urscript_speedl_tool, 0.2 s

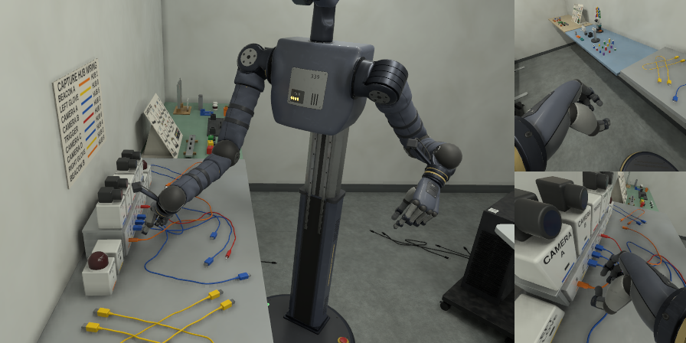R -324 700 1118, -48 88 -3, -6 0 100, 12, tips 17 28 106, 17 66 108, 6 43 74, -10 40 66, -22 39 60. L 399 535 951, -51 85 10, 20 0 98, 17, tips 15 -24 124, 15 -69 125, 6 -43 74, -10 -40 66, -22 -39 59. Base. Camera 776, 2 40 92, 100 -5 0

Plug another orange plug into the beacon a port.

speedl(in_tool([-0.009, 0.135, -0.050, 0.13, 0.07, 0.07]), a=5) # right
rq_move(221) # right
set_thumb([0.000, 0.000, 0.000]) # right
set_index([0.000, 0.000, 0.000]) # right
set_middle([0.000, 0.000, 0.000]) # right
set_ring([0.000, 0.000, 0.000]) # right
set_little([0.000, 0.000, 0.000]) # right
speedl(in_tool([0.000, 0.000, 0.000, 0.00, 0.00, 0.00]), a=5) # left
rq_move(211) # left
set_thumb([0.000, 0.000, 0.000]) # left
set_index([0.000, 0.000, 0.000]) # left
set_middle([0.000, 0.000, 0.000]) # left
set_ring([0.000, 0.000, 0.000]) # left
set_little([0.000, 0.000, 0.000]) # left
set_base([0.000, 0.000, 0.00])
